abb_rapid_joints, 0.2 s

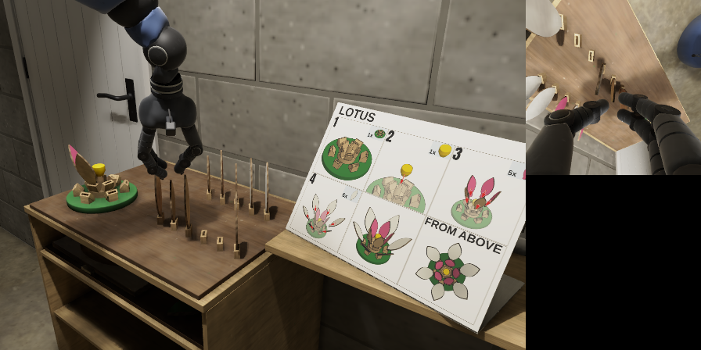R joints 44 136 -88 95 -37 37 -21, 94 -1009 178, 29 3 -96, 2 100 3, 14, tips 0 -19 177, 15 17 178, -15 18 178. Torso joints 661. Base. Camera -790 -1012 511, 90 -21 -38, -22 -98 1
MoveAbsJ [44.2,136.2,-88.5,94.9,-37.0,36.9,-20.8], vmax, fine, tool0;
g_MoveTo 13.7;
Set_thumb [0.0,-18.8,176.6];
Set_index [15.2,17.4,177.8];
Set_middle [-15.2,17.5,177.7];
Set_torso [661.2];
Set_base [0.0,0.0,0.0];

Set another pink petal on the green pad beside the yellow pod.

MoveAbsJ [44.4,136.0,-88.7,94.9,-36.8,36.7,-20.7], vmax, fine, tool0;
g_MoveTo 13.8;
Set_thumb [0.0,-18.9,176.0];
Set_index [15.2,17.0,178.0];
Set_middle [-15.2,17.1,177.8];
